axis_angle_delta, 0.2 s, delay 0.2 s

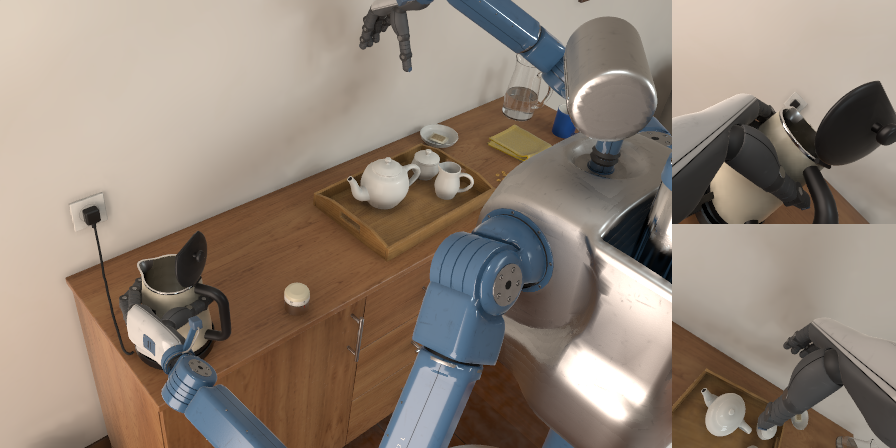R 825 -219 1259, 0 -2 -100, 100 2 0, 136, tips 21 -12 176, 30 145 178, 6 145 178, -18 146 173, -40 144 147. L 661 521 954, 64 -74 -18, -76 -65 -3, 130, tips 20 16 175, 29 -133 178, 5 -137 178, -18 -139 173, -40 -137 151. Camera -334 979 2039, 57 -53 -64, -64 -77 7

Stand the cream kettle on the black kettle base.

right position: -3.7 6.6 -4.4; rotation: 0.01 0.00 1.00 11.1; gripper: 10.4; thumb: 0.0 1.7 0.0; index: 0.0 -1.7 0.0; middle: 0.0 -1.8 0.0; ring: 0.0 -1.7 0.0; little: 0.1 -1.0 0.5
left position: 0.0 0.0 0.0; rotation: -0.36 0.92 -0.15 0.4; gripper: 13.2; thumb: 0.2 0.0 -0.1; index: 0.0 -0.3 0.0; middle: 0.0 -0.3 0.0; ring: 0.0 -0.3 0.0; little: 0.0 -0.3 -0.1
